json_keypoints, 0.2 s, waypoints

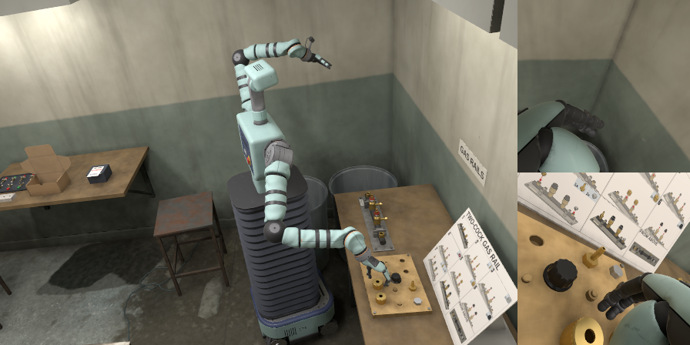R 232 -647 41, 0 0 -100, 62 -78 0, 52, tips 13 7 104, 18 72 106, 4 72 105. L 425 236 598, 65 -54 -53, -41 -84 36, 81, tips 13 10 103, 18 -89 104, 3 -89 105. Base. Camera -292 -1665 1287, 12 84 -53, 96 -24 -16
{"right": {"points": [232.1, -646.8, 160.6, 209.6, -618.7, 40.6, 254.3, -675.0, 40.5], "thumb": [12.7, 7.4, 104.5], "index": [17.7, 71.7, 105.5], "middle": [3.5, 72.1, 105.4]}, "left": {"points": [347.0, 301.7, 661.6, 404.3, 194.2, 616.0, 445.6, 278.5, 579.9], "thumb": [12.7, 10.3, 103.3], "index": [17.8, -89.0, 104.3], "middle": [3.4, -89.5, 105.3]}, "base": [0.0, 0.0, 0.000]}

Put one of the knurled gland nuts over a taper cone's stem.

{"right": {"points": [231.8, -646.6, 146.8, 209.2, -618.5, 26.8, 254.0, -675.0, 26.8], "thumb": [12.8, 7.0, 104.5], "index": [17.7, 71.5, 105.5], "middle": [3.5, 72.2, 105.3]}, "left": {"points": [347.1, 301.5, 661.7, 404.4, 194.0, 616.0, 445.6, 278.4, 579.9]}, "base": [-0.1, -0.1, 0.000]}
